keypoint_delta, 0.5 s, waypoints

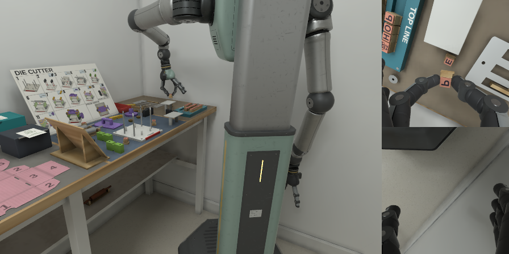R 544 774 1082, 5 100 1, -22 0 98, 126, tips 0 -75 145, 23 74 147, 0 74 147, -23 74 147. L -120 303 1450, 16 99 -4, -97 17 15, 13, tips 0 17 145, 23 -87 141, 0 -14 147, -23 -88 140. Base. Camera 1207, 1 34 94, 100 -2 0

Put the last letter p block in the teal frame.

R500500500500500501500500501t500500500i500500500m500500500r500500500 L574500411512497494484501487t500495498i500499499m500507497r500500500 B500500500
